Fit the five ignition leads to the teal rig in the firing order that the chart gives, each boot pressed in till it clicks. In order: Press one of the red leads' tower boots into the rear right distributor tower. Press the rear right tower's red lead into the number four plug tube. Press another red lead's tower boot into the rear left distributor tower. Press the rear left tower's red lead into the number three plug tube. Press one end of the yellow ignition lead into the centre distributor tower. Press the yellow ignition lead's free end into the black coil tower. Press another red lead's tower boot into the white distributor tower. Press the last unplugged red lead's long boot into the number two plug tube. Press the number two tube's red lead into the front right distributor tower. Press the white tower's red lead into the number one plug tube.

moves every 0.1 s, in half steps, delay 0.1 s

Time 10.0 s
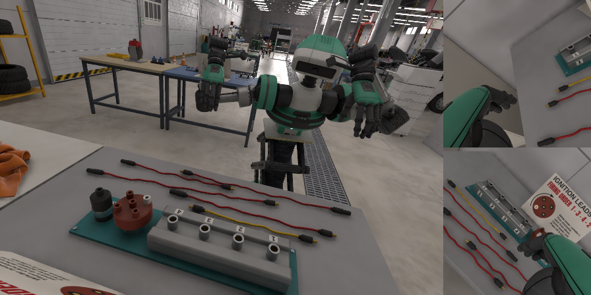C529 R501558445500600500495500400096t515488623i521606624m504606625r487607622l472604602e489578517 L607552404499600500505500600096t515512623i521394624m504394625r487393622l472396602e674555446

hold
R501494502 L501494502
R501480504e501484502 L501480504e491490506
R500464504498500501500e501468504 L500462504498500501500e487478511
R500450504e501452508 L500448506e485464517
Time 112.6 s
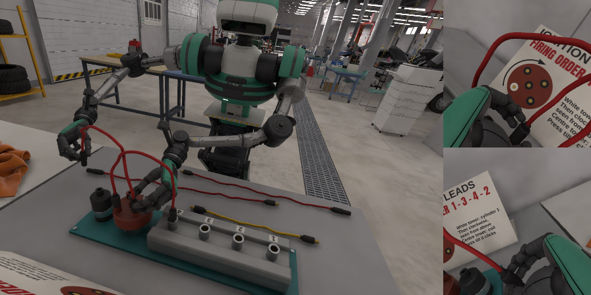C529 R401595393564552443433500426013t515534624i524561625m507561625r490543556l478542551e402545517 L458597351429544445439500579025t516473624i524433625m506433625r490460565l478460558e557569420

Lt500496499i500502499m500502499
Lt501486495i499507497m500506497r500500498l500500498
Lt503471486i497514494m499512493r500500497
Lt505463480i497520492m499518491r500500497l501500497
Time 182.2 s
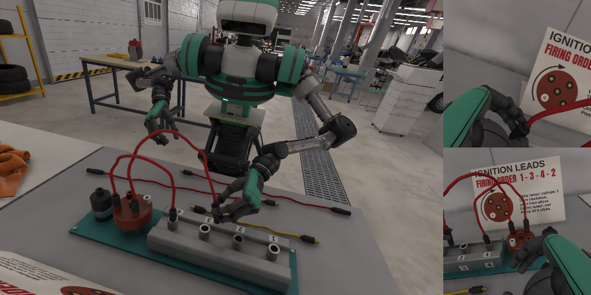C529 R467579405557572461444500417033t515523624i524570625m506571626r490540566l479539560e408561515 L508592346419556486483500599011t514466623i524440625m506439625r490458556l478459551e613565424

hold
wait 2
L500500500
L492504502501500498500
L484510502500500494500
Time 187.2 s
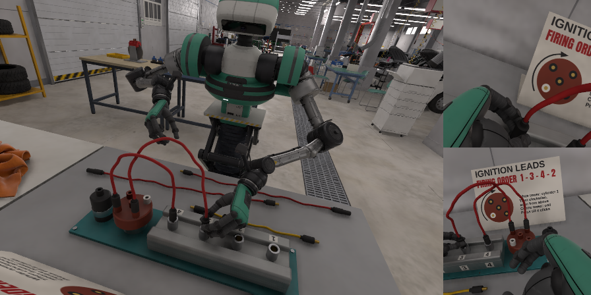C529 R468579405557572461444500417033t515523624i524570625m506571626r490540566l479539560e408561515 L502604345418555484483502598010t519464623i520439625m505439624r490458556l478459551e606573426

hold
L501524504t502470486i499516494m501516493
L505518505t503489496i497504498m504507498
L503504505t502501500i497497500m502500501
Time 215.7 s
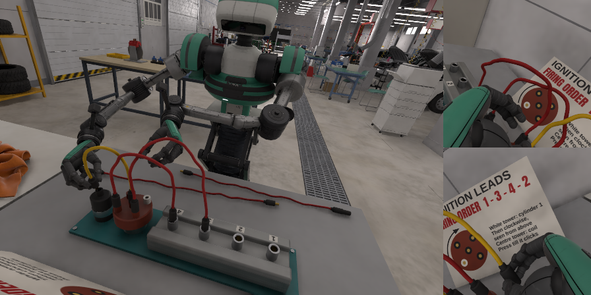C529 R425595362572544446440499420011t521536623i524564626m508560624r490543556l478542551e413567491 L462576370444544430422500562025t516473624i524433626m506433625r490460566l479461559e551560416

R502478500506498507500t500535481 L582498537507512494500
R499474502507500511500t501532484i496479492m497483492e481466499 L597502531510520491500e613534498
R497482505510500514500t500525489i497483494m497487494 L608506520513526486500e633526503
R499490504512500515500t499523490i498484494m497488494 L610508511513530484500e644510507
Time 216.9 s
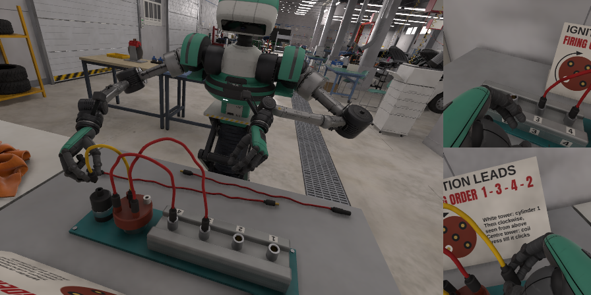C529 R424590364560567456441500419012t519535623i524564626m506560625r490543556l478542551e407557490 L521584382438576478467501594025t516473624i524433626m506433625r490460566l479461559e624555426

L585526503506530476500
L583528503506528476500
L575526503506526476500
L567522504505524478500
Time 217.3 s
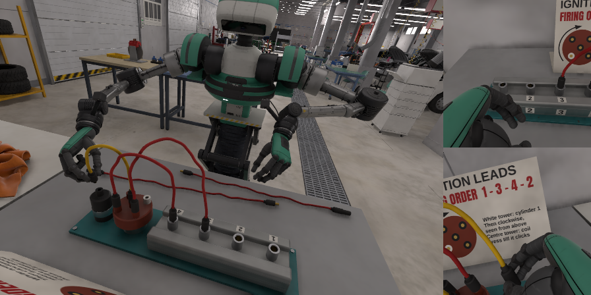C529 R424590364560567456441500419012t519535623i524564626m506560625r490543556l478542551e407557490 L539590383449586493487501599025t516473624i524433626m506433625r490460566l479461559e640541438

L548514502502518485500
L531510500502510491500
L515506500501504496500
hold
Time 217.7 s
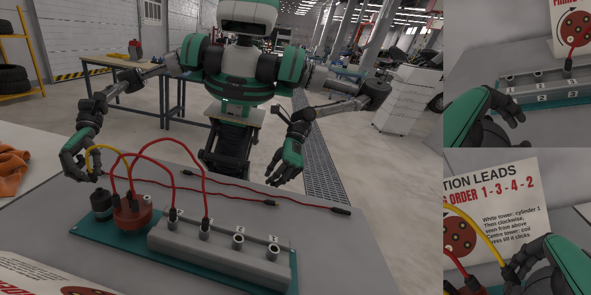C529 R424590364560567456441500419012t519535623i524564626m506560625r490543556l478542551e407557490 L548593383457590500498500600025t516473624i524433626m506433625r490460566l479461559e644534445

hold
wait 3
R501504498t502525489i497484494m500488494
R505510497
R507514494
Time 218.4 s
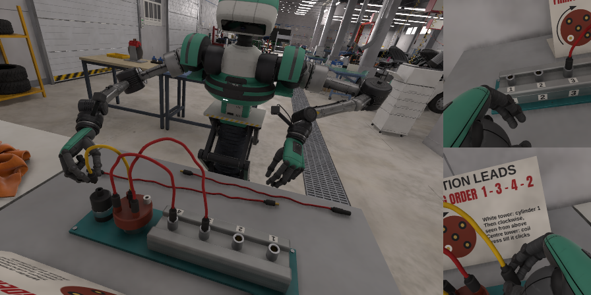C529 R425591364560567456441500419012t520535623i524564626m506559624r490543556l478542551e408557490 L549593383458591499498500600025t516473624i524433626m506433625r490460566l479461559e645533445

R509514494
R507510494t502526488i498483494
R505506497
R505504497
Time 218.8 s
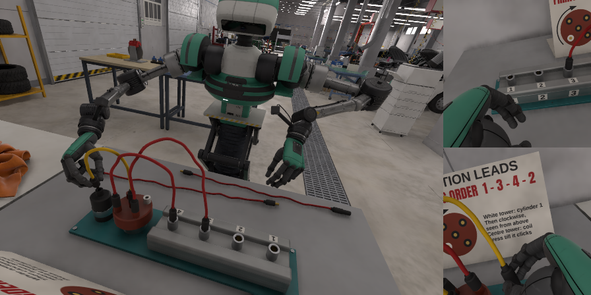C529 R426593362560567456441500419011t520535623i524564626m507559624r490543556l478542551e409558488 L549593383458591499498500600025t516473624i524433626m506433625r490460566l479461559e645533445

R509506494
R511506493
R509506494
R507504496
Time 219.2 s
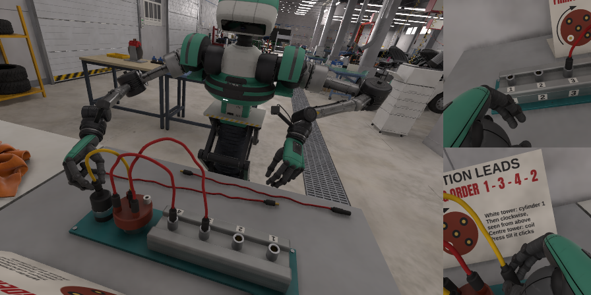C529 R428595361560567456441500419011t521535623i524564626m507559624r490543556l478542551e410559487 L549593383458591499498500600025t516473624i524433626m506433625r490460566l479461559e645533445

R507504496
R506506499t501531485i497481493m499486493
R502506500t502535482i496479492m499485492
R499506504t502538479i496477491m498483491
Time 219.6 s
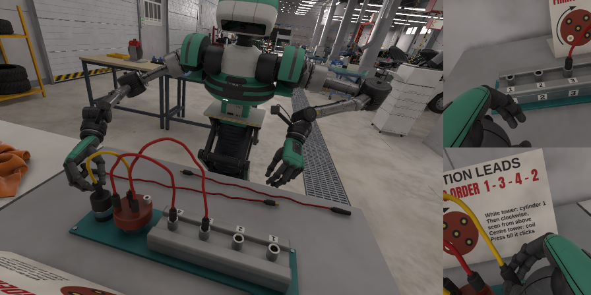C529 R428595361559567456441499419011t521535623i524564626m507559624r490543556l478542551e410560486 L548593383458591499498500600025t516473624i524433626m506433625r490460566l479461559e645533445

R496506509
R493506514i499476490m500482490
R492506517i499473489m504481489
R492506518t500534480i497471488 L500498502
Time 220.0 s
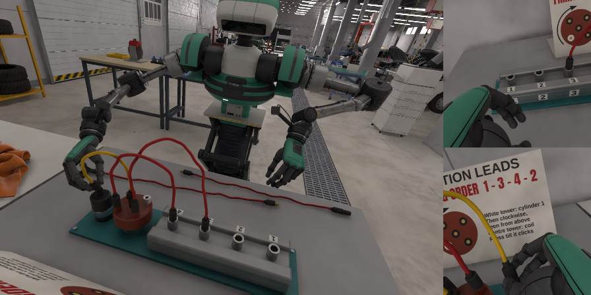C529 R427595362560567456441499419006t524540622i524568627m501553621r490543556l478542551e409560488 L549593383458591500498500600025t516473624i524433626m506433625r490460566l479461559e645533445

R491504515t497531482i494467486m502497499
R493506506t498526486i491472490m500505505
R495508497t500521490i490475491m500508506
R499514494t503515493i496477492m501506503
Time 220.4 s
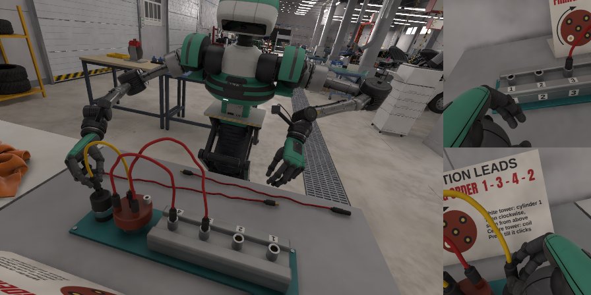C529 R427595364560567456441499419000t518543621i524569627m505544618r490543556l478542551e409559490 L549593384457591499498500600025t516473624i524433626m506433625r490460566l479461559e645533445

R500516498t502512495i497479493m501505502
R500516498t501510496i497480494m501506503
Ri496478493
Rt500514495i496476492m500504503
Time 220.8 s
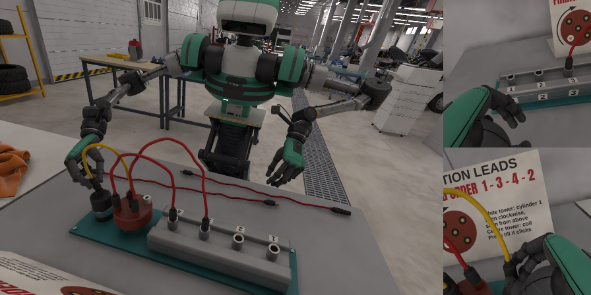C529 R426595364560567455441499419001t521541621i525569627m506546618r490543556l478542551e409559490 L549593384458591499498500600025t516473624i524433626m506433625r490460566l479461559e645533445

Rt500517492i496474491m500503502
R500514500t501520490i496473490m500502501
R501512504
R501508506t500520491
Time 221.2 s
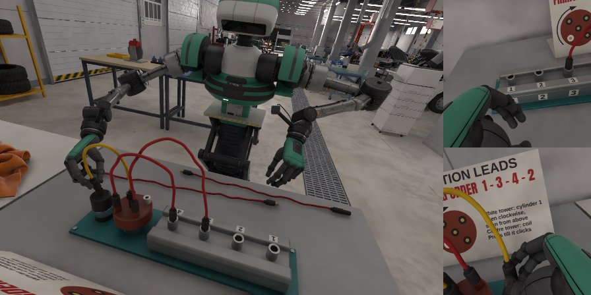C529 R426596364560567456441499419001t522541621i526568627m505546618r490543556l478542551e409559490 L549593384458591499498500600025t516473624i524433626m506433625r490460566l479461559e645533445

R504508507502494500500i494473490m500500501
R504508509502492500500
R502512510502504501500t502518492i494474490m500501501
R502510508502516501500t504516492i495477492m500502501e496498509
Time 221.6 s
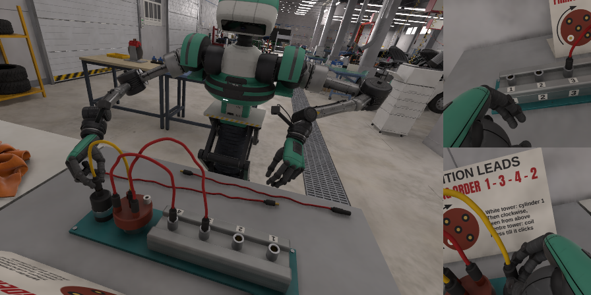C529 R427596365561567457443499418000t518542621i525568627m505546618r490543556l478542551e408559490 L549593383458591499498500600025t516473624i524433626m506433625r490460566l479461559e645533445

R501514504502510500500t505514494i496478493m500503502e497496503
R500516500502496500500i497479493
Ri497476492
R500514502
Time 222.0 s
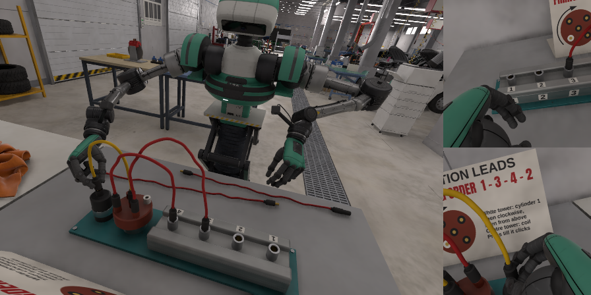C529 R427596365559567455440499420001t520541622i523568626m505546618r490543556l478542551e408558491 L549593383458591499498500600025t516473624i524433626m506433625r490460566l479461559e645533445

hold
Ri497477492
hold
Rt504515493
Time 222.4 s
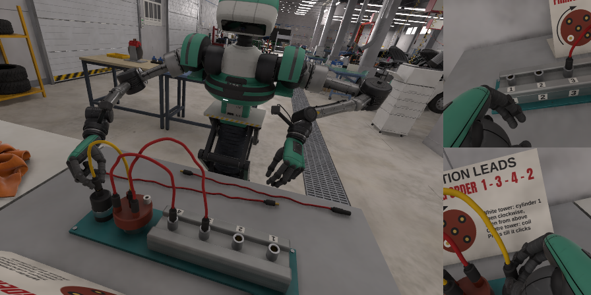C529 R427596365559567455440498420001t520541622i523568626m505546618r490543556l478542551e408558491 L549593383458591499498500600025t516473624i524433626m506433625r490460566l479461559e645533445

Rt503512495i498482495m500502501
R501506504t501504499i499494499m500501501
R502500501t500499500i500501500m500501500
R501496498498498492500t500499500m500501500
R500494494492498485500t500498500i500501500m500502500
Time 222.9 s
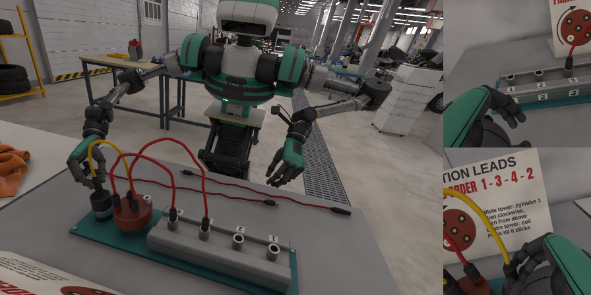C529 R427596365559567455440499420003t520540622i523570627m505547619r490543556l478542551e408558491 L549593383458591499498500600025t516473624i524433626m506433625r490460566l479461559e645533445

R498492490487500483500t500498500i500502500m500503501
R497492488487500483500t499493500i500505499m500511503r500499501l500499501
R499492490491500488500t497490501i500501499m501520507r500497503
R500496494t496489501i500497499m501526509r500498506l501498505
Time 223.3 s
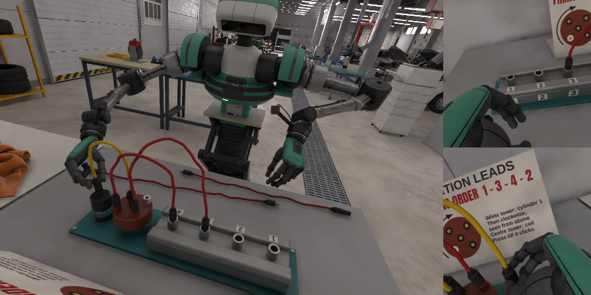C529 R427595364566557452441500419009t519535623i523572626m505546616r490542556l478542551e408559491 L549593384458591499498500600025t516473624i524433626m506433625r490460566l479461559e645533445

Rt496494501i500495499m502526509r500499504l501499504
Rt498498501i500496500m502519506r500500503
Rm500500501r500500502l501498503
Rm499493499r500500502
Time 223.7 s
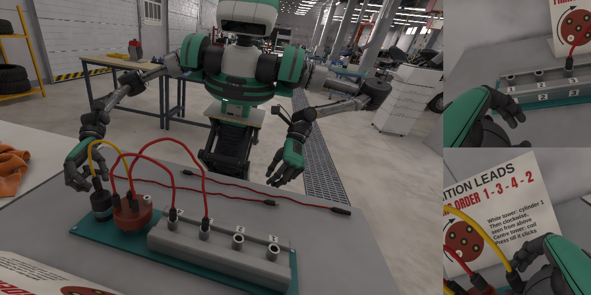C529 R427595363568555451441500419032t515526624i523569625m507575626r490540561l479540555e409560491 L549593383458591499498500600025t516473624i524433626m506433625r490460566l479461559e645533445

R497498503m499492499r500500502l500499502
Rr500500502
Rr500500502l500501501
Rr500500502
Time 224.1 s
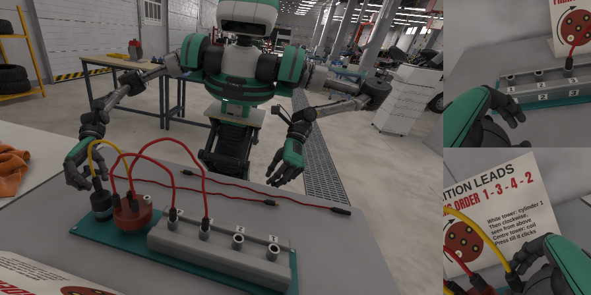C529 R426594363568555450441500419027t515526624i523568626m506568625r490540564l479538558e409560491 L549593383458591499498500600025t516473624i524433626m506433625r490460566l479461559e645533445

Rl500501501
hold
Rt500505500i500494500m500494500l500500501
Rt500511500m500489500
Ri500494500m500495500
Rt500504500i500493500
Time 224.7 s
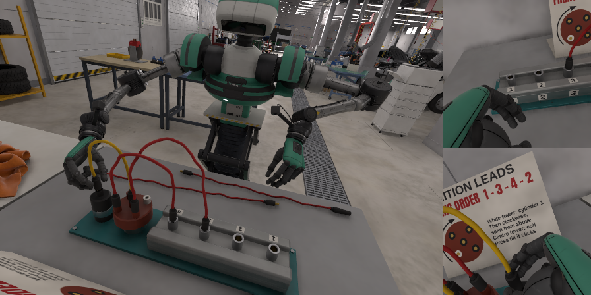C529 R426594363568555451441500419018t515531624i523564626m506562626r490540566l479539560e409560491 L549593383458591499498500600025t516473624i524433626m506433625r490460566l479461559e645533445

Rt501515495i499491497m500491496r500500499l500500499
Rt503530486i497484493m499483492r500500497l501500497
Rt504531485i497484493
Rt503526489i498487495m499487494r500500497l501501497
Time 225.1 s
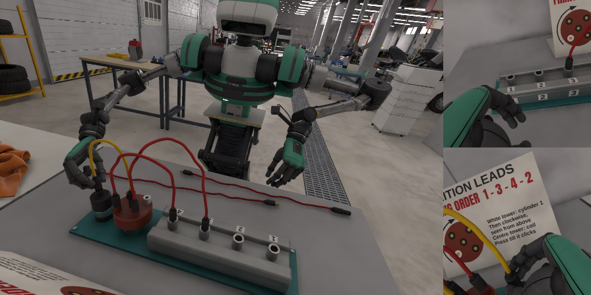C529 R426594363567555451441500419012t515533624i523561626m506561625r490540565l479539558e409560491 L549593383458591499498500600025t516473624i524433626m506433625r490460566l479461559e645533445

Rt503528487i498485494m500485493r500500497l501500497
Rt503529487r500500497l500500498
Rr500500497l500500498
Rr500500497l500500498
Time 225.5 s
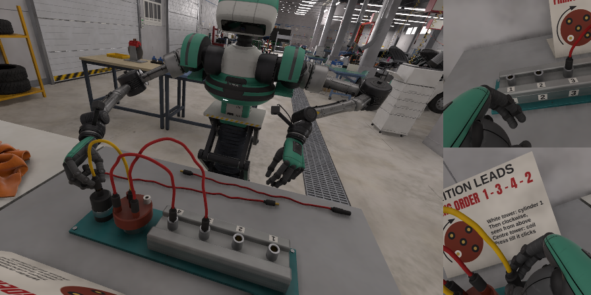C529 R426595363567555451441500419012t515534624i523561625m506560625r490540561l479539555e409560491 L549593383458591499498500600025t516473624i524433626m506433625r490460566l479461559e645533445

hold
Rt503528487r500501498l500501498
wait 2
Rt503529487r499501499l500501499
R504498499
hold
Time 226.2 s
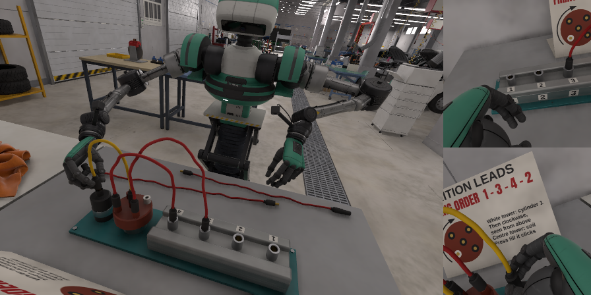C529 R426595363567555451441500419012t515534624i523560625m507560625r490541557l478541551e409560491 L549593383458591499498500600025t516473624i524433626m506433625r490460566l479461559e645533445

Rt504531485i498484493m499484492r500502499l500501500
Rt505535482i497482492m498482491
Rt505539479i497480492m498480490
R502500500t506540477i496479491m499479489
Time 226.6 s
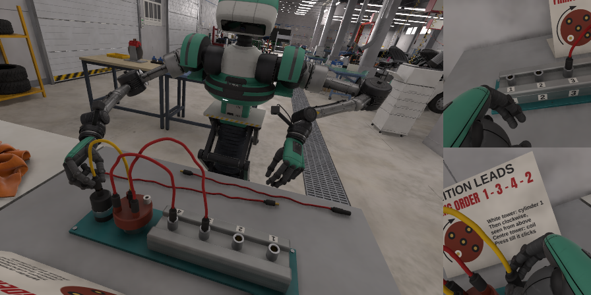C529 R427594363567555450441500419011t515534624i523560625m504560625r490543556l478542551e409560491 L549593383458591499498500600025t516473624i524433626m506433625r490460566l479461559e645533445

R502506501500504500500
R500512502500508500500t506540478
R501518504500510500500
R501522504502508500500t504539479i500478490m498480490
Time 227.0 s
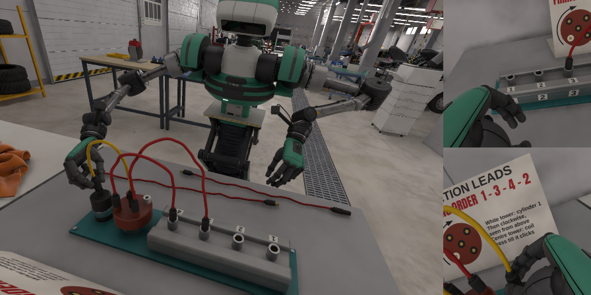C529 R426595363566554448438499421011t517534624i520561625m507560625r490543556l478542551e408560491 L549593383458591499498500600025t516473624i524433626m506433625r490460566l479461559e645533445

R502526501504496499500
R502528500504480501500t502537480i500479491m498481491
R501530498502474501500
R501532498502476500500
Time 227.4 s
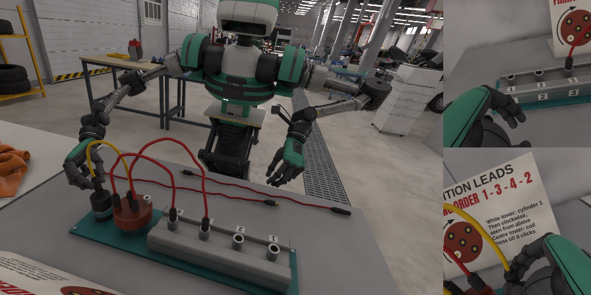C529 R426596363568554451443499418011t519534624i522561625m509559624r490543556l478542551e409560490 L549593384458591499498500600025t516473624i524433626m506433625r490460566l479461559e645533445

R504530501504494499500t501537481i498481492m495483492
R505530505506516500500
R505528505504518501500t500535482
Rt499536481m502484492
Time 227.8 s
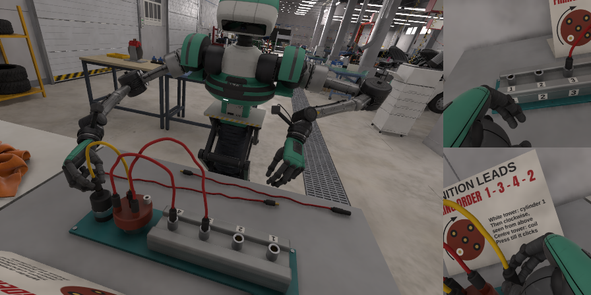C529 R426596363568554450442498419010t522535623i526561625m502558624r490543556l478542551e409560489 L549593384457590499498500600025t516473624i524433626m506433625r490460566l479461559e645533445

Rt499537480i495480491m503483491
hold
R504522501
hold
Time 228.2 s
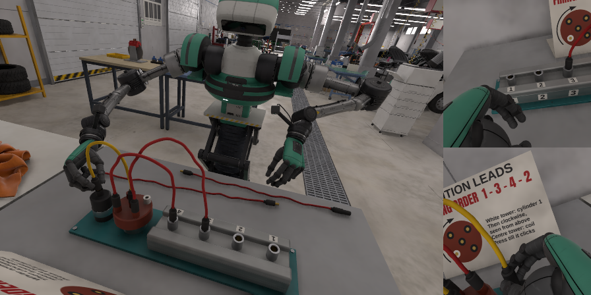C529 R426597363567554449441498420011t524535623i526561625m507559624r490543556l478542551e408559490 L549593384458591499498500600025t516473624i524433626m506433625r490460566l479461559e645533445

Rt496536481i494480492m498482490
Rt498529487i495484494m498485493
R502510500t499512496i499494498m500494497
R500500500t501499500i502500500m502500500
R500496500t501499500i502501500m501501500
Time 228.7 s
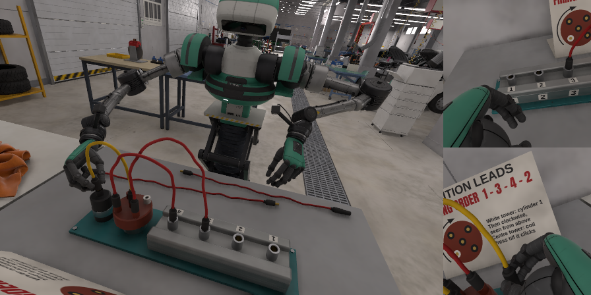C529 R426597363567554450441498419011t524535623i525562626m506559624r490543556l478542551e408559490 L549593384458591499498500600025t516473624i524433626m506433625r490460566l479461559e645533445

Rt500499500i501501500m501502501
R497492505t500499499i500502499m501503500
R490486509t499496500i500505500m501506500r500500501l500500501
R483482515t495491500i499508500m500510500r500498504l501498503
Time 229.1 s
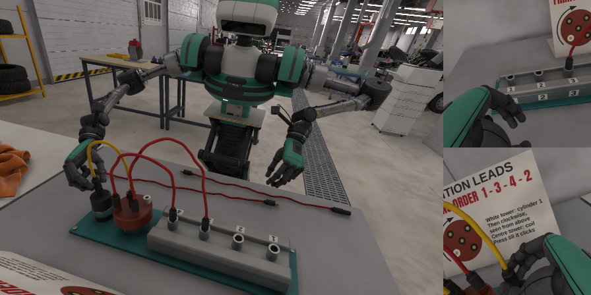C529 R426596363568555450441500419016t524531624i527564625m507561625r490543556l478542551e408558491 L549593383458591499498500600025t516473624i524433626m506433625r490460566l479461559e645533445

R480482518t493493501i498505500m499508501r500499503l501497504
R482482517t494496501r500498506l500499504
R485484514t496499500r500500504l500499503
R492490508i499500500r500500504
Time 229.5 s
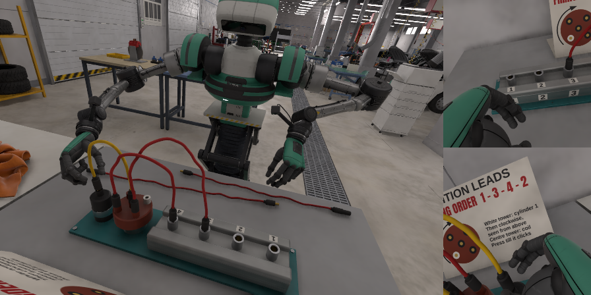C529 R422592367567555450441500419032t518524624i525570625m507571625r490541560l478540555e406556494 L549593383458591499498500600025t516473624i524433626m506433625r490460566l479461559e645533445

Rr500500502l500500502
Rr500500502l501500502
Rt499500500
Rr500499501l500500502
Rr500499501l500500501
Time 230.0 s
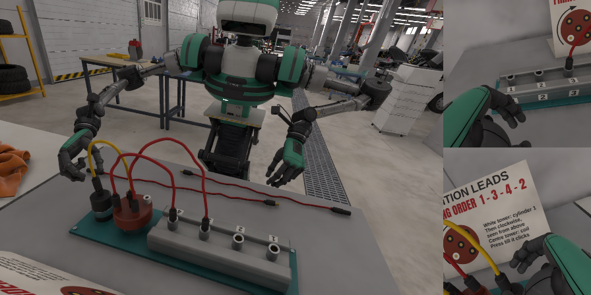C529 R421591368567555450441500419032t515524624i524571625m506571625r490540565l479539559e406555495 L549593383458591499498500600025t516473624i524433626m506433625r490460566l479461559e645533445

hold
R498500500
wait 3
R507506494
R514512488
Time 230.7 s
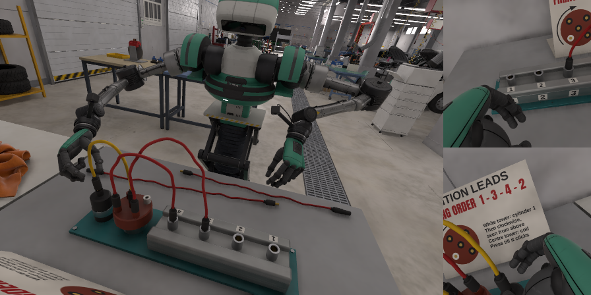C529 R421591368567555450441500419032t515524624i524571625m506571625r490540566l479539559e406555495 L549593383458591499498500600025t516473624i524433626m506433625r490460566l479461559e645533445

R518516483
R520514480
R519508485
R514502490
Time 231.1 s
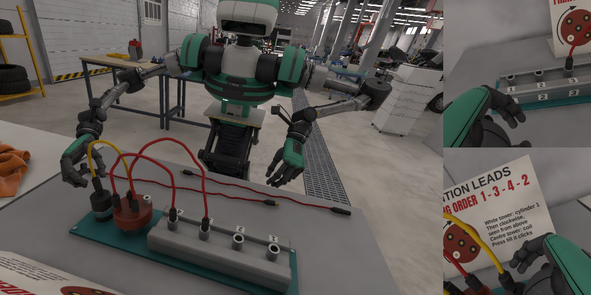C529 R424594365568555450441500419032t515524624i524571625m506571625r490540566l479539559e407557492 L549593383458591499498500600025t516473624i524433626m506433625r490460566l479461559e645533445

R507500496
hold
hold
R500500500
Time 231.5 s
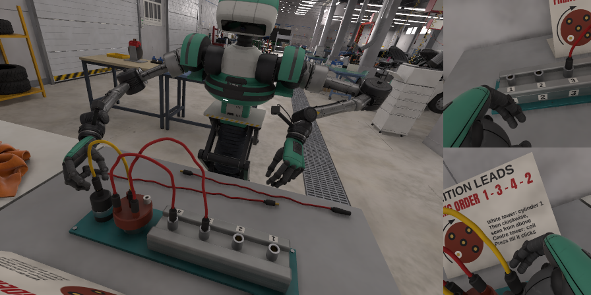C529 R426594363567555450441500419032t515524624i524571625m506571625r490540566l479539559e408558491 L549593383458591499498500600025t516473624i524433626m506433625r490460566l479461559e645533445

Rt500501500i500498500m500497500
Rt500507500i500492500m500491500
Rt500510500i500489500m500488500
Rt500510501i500489500m500494500
Rt500503501i500495500m500494500
Rt501506498i499497499m500495498
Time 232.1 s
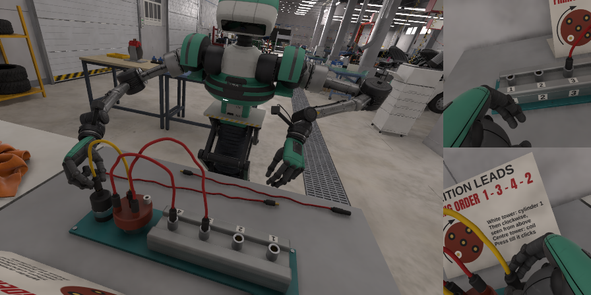C529 R426594363567555450441500419016t515531625i524561626m506561626r490540566l479539559e408558491 L549593383458591499498500600025t516473624i524433626m506433625r490460566l479461559e645533445

Rt503523490i498489495m499488494r500501498l500500498
Rt505537481i497482492m498482490r500500497l501500497
Rt505539479i497481491m498481489r500500497
Rt505539479i496481491m500481489r500500497l501501497
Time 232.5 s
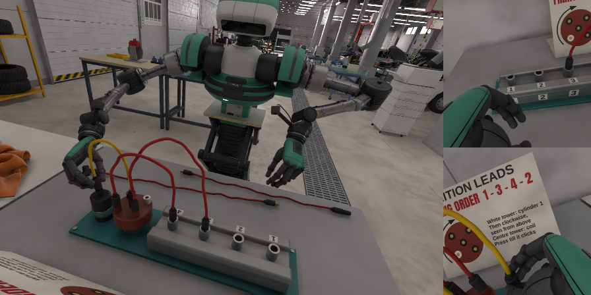C529 R426594363567555450441500419012t516533624i524560625m505559625r490541564l479539558e408558491 L549593383458591499498500600025t516473624i524433626m506433625r490460566l479461559e645533445

Ri495480491r500500497
Ri495481491r500500497l500500498
Rt504538479m496482490r500500497l500500498
Rt503537480i495482492m496482491l500500498
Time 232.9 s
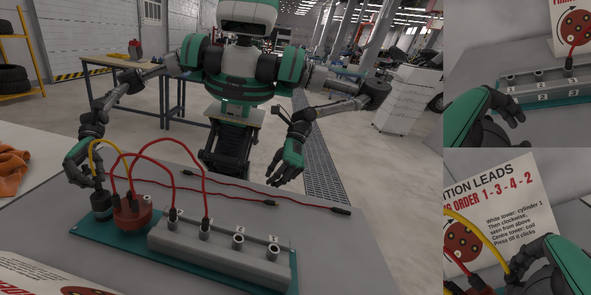C529 R426595363567555451441500419011t517533624i525559625m509559624r490540560l479540555e408558491 L549593383458591499498500600025t516473624i524433626m506433625r490460566l479461559e645533445

Rt503536481i494484492m497483491r500501497l500501498
hold
hold
R502502500500504500500t504539479i497482492m495483491r499501499l500501499
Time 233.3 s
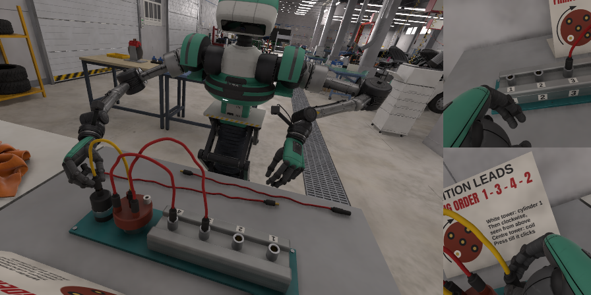C529 R426595363567555451441500419012t516532624i524559624m510558624r491541557l479541552e408558491 L549593383458591499498500600025t516473624i524433626m506433625r490460566l479461559e645533445

R502508500500508500500
R500514502500512500500i496481492m497482491r499501499
R499518502
R498522500502496500500
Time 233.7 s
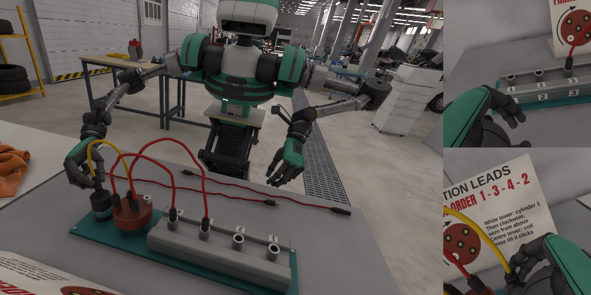C529 R426595363565555447437499422011t517534623i526560625m504558624r490542556l478542551e408558491 L549593384458591499498500600025t516473624i524433626m506433625r490460566l479461559e645533445

R498526499502484500500i495479490r500501500
R497528497502476501500
R500530498502474501500
R500532500504488499500t500538479
